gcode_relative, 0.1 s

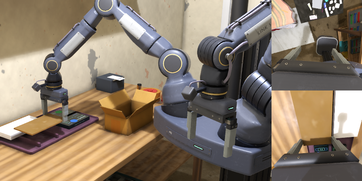R 394 -547 82, 0 0 -100, 36 -93 0, 99. L 360 262 277, 0 0 -100, 0 -100 0, 110. Base. Camera 1030 858 691, -57 -76 -31, -81 59 2

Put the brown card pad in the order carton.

T1 G91 G1 X-4.7 Y0.0 Z22.1 A0.0 B0.0 C0.0 S94.0
